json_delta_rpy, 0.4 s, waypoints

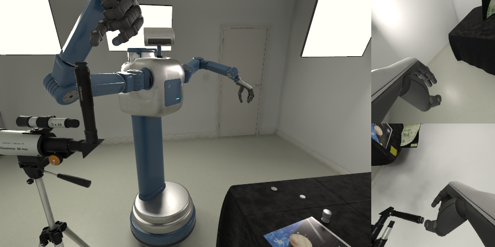R 601 -750 811, 21 -75 -62, 96 27 -1, 29, tips 21 31 177, 22 102 178, 9 62 105, -15 58 93, -31 55 84. L 461 658 388, 0 0 -100, -87 -49 0, 40, tips 21 -36 177, 30 -97 178, 6 -97 178, -17 -98 173, -39 -101 155. Camera 1095 -1065 765, -58 75 -32, 80 60 -1

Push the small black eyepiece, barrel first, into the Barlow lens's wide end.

{"right": {"position": {"x": -9.7, "y": 33.2, "z": 25.4}, "rotation": {"roll": -0.2, "pitch": 0.2, "yaw": -0.3}, "thumb": {"thumb_x": 0.2, "thumb_y": 0.0, "thumb_z": 0.0}, "index": {"index_x": -0.1, "index_y": 0.1, "index_z": 0.0}, "middle": {"middle_x": -0.2, "middle_y": 0.3, "middle_z": -0.6}, "ring": {"ring_x": -0.1, "ring_y": -0.1, "ring_z": 0.1}, "little": {"little_x": 0.4, "little_y": -0.1, "little_z": -0.8}}, "left": {"position": {"x": -0.7, "y": 0.0, "z": 0.1}, "rotation": {"roll": -0.3, "pitch": -0.1, "yaw": -0.2}, "thumb": {"thumb_x": 0.2, "thumb_y": 0.4, "thumb_z": 0.4}, "index": {"index_x": 0.0, "index_y": -0.2, "index_z": 0.0}, "middle": {"middle_x": 0.0, "middle_y": 0.7, "middle_z": 0.2}, "little": {"little_x": 0.0, "little_y": 0.7, "little_z": 0.0}}}
